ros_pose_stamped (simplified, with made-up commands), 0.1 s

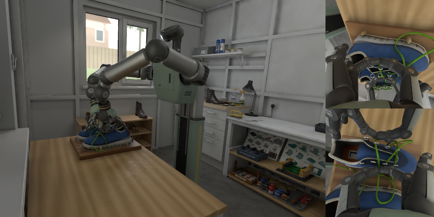R 522 -38 898, -11 55 -83, 98 19 0, 0, tips 0 -9 130, 23 95 136, 0 5 132, -23 96 134. L 504 35 901, -30 -23 -93, 95 -8 -29, 0, tips 0 9 130, 23 -78 145, 0 -6 132, -23 -77 145. Base. Camera 876 1026 1216, -58 -80 -17, -82 58 5
right_pose: {position: {x: 0.5224, y: -0.0379, z: 0.8978}, orientation: {x: -0.608, y: -0.738, z: -0.187, w: 0.226}}
right_gripper: {position: 0.0000}
right_thumb: {thumb_x: 0.0000, thumb_y: -0.0092, thumb_z: 0.1299}
right_index: {index_x: 0.0230, index_y: 0.0948, index_z: 0.1358}
right_middle: {middle_x: 0.0000, middle_y: 0.0053, middle_z: 0.1320}
right_ring: {ring_x: -0.0230, ring_y: 0.0963, ring_z: 0.1343}
left_pose: {position: {x: 0.5036, y: 0.0345, z: 0.9007}, orientation: {x: -0.708, y: -0.679, z: 0.191, w: 0.023}}
left_gripper: {position: 0.0000}
left_thumb: {thumb_x: 0.0000, thumb_y: 0.0087, thumb_z: 0.1303}
left_index: {index_x: 0.0230, index_y: -0.0775, index_z: 0.1452}
left_middle: {middle_x: 0.0000, middle_y: -0.0055, middle_z: 0.1322}
left_ring: {ring_x: -0.0230, ring_y: -0.0771, ring_z: 0.1448}
base: {forward: 0.0000, left: 0.0000, turn_left: 0.000}

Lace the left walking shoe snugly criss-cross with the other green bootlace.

right_pose: {position: {x: 0.5223, y: -0.0379, z: 0.8977}, orientation: {x: -0.608, y: -0.738, z: -0.187, w: 0.226}}
right_thumb: {thumb_x: 0.0000, thumb_y: -0.0065, thumb_z: 0.1282}
right_index: {index_x: 0.0230, index_y: 0.0990, index_z: 0.1324}
right_middle: {middle_x: 0.0000, middle_y: 0.0009, middle_z: 0.1294}
right_ring: {ring_x: -0.0230, ring_y: 0.0965, ring_z: 0.1340}
left_pose: {position: {x: 0.5034, y: 0.0355, z: 0.9000}, orientation: {x: -0.708, y: -0.679, z: 0.191, w: 0.023}}
left_thumb: {thumb_x: 0.0000, thumb_y: -0.0021, thumb_z: 0.1230}
left_index: {index_x: 0.0230, index_y: -0.0771, index_z: 0.1453}
left_middle: {middle_x: 0.0000, middle_y: 0.0108, middle_z: 0.1208}
left_ring: {ring_x: -0.0230, ring_y: -0.0772, ring_z: 0.1447}
base: {forward: 0.0001, left: 0.0000, turn_left: 0.000}
